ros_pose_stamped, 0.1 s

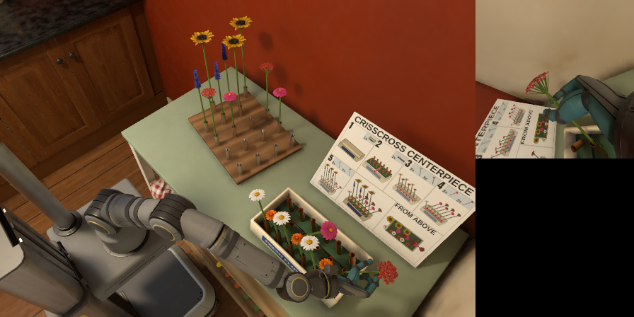R 458 -582 210, 100 1 -5, -1 -93 -37, 7, tips 13 25 104, 13 54 106, 6 36 61. Base. Camera 51 -544 1017, 39 43 -81, 74 -68 -1
pose: {position: {x: 0.4579, y: -0.5818, z: 0.2099}, orientation: {x: -0.711, y: 0.132, z: -0.677, w: 0.135}}
gripper: {position: 0.0068}
thumb: {thumb_x: 0.0132, thumb_y: 0.0254, thumb_z: 0.1042}
index: {index_x: 0.0128, index_y: 0.0536, index_z: 0.1057}
middle: {middle_x: 0.0055, middle_y: 0.0362, middle_z: 0.0613}
base: {forward: 0.0000, left: 0.0000, turn_left: 0.000}

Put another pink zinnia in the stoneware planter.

pose: {position: {x: 0.4349, y: -0.5819, z: 0.2104}, orientation: {x: -0.711, y: 0.132, z: -0.678, w: 0.135}}
gripper: {position: 0.0073}
thumb: {thumb_x: 0.0133, thumb_y: 0.0251, thumb_z: 0.1042}
index: {index_x: 0.0125, index_y: 0.0541, index_z: 0.1057}
middle: {middle_x: 0.0055, middle_y: 0.0360, middle_z: 0.0622}
